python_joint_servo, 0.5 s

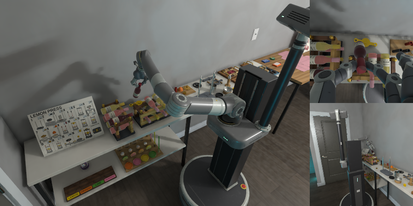R joints 3 74 -104 91 45 96 53, 401 -547 1126, -4 -40 -92, -100 1 4, 16, tips 0 -21 174, 30 95 176, 0 18 177, -30 95 176. Torso joints 776. Base. Camera 911 565 1906, -39 -68 -62, -86 50 -1
arm.servo_j([0.046, 1.290, -1.820, 1.596, 0.790, 1.668, 0.929])
arm.gripper.move(0.016)
arm.move_thumb(0.000, -0.021, 0.174)
arm.move_index(0.030, 0.095, 0.176)
arm.move_middle(0.000, 0.018, 0.177)
arm.move_ring(-0.030, 0.095, 0.176)
torso.move(0.776)
base.move(0.000, 0.000, 0.000)

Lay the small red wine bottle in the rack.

arm.servo_j([0.035, 1.301, -1.811, 1.623, 0.820, 1.638, 0.932])
arm.gripper.move(0.002)
arm.move_thumb(0.000, 0.004, 0.162)
arm.move_middle(0.000, -0.020, 0.157)
arm.move_ring(-0.030, 0.095, 0.177)
